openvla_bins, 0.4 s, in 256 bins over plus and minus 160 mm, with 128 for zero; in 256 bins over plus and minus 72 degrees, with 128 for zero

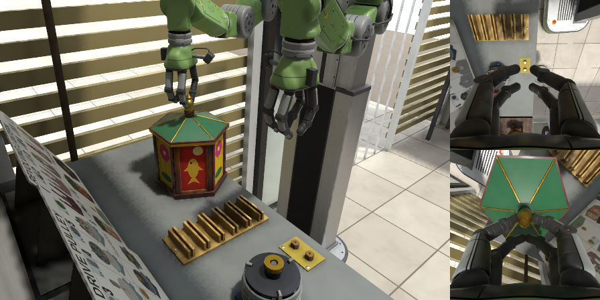R -115 -136 947, -2 87 50, -31 47 -83, 21, tips 18 -19 147, 18 19 147, -18 6 143, -18 -6 143. L 132 -47 725, -2 87 50, 82 -27 51, 15, tips 18 15 146, 18 -16 146, -18 -15 147, -18 15 146. Base. Camera 610, 1 -87 -50

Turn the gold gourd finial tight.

134 124 134 127 190 163 13 128 128 128 128 128 128 128 128 128 128 128 128 128 128 128 128 128 128 29 128 128 128 128 128 128 128 128 128 128 128 128 128 128 128
